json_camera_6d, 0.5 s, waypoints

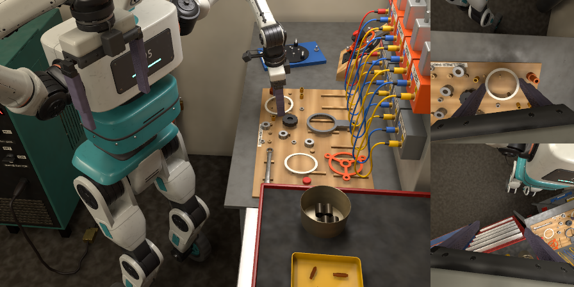R -187 -76 866, 7 75 66, 63 -55 55, 128. L 215 -138 1530, 18 70 69, -4 -69 72, 95. Base. Camera 954, -7 -75 -66
{"right": {"position": [-0.187, -0.076, 0.866], "rotation": [-0.772, -0.382, 0.509, 0.633, -0.545, 0.550], "gripper": 0.128}, "left": {"position": [0.215, -0.138, 1.530], "rotation": [-0.984, 0.154, 0.094, -0.040, -0.693, 0.720], "gripper": 0.095}, "base": [0.000, 0.000, 0.000]}

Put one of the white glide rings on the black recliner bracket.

{"right": {"position": [-0.187, -0.076, 0.866], "rotation": [-0.772, -0.382, 0.509, 0.633, -0.545, 0.550], "gripper": 0.128}, "left": {"position": [0.228, -0.215, 1.541], "rotation": [-0.987, 0.141, 0.076, -0.041, -0.683, 0.729], "gripper": 0.083}, "base": [0.000, 0.000, 0.000]}
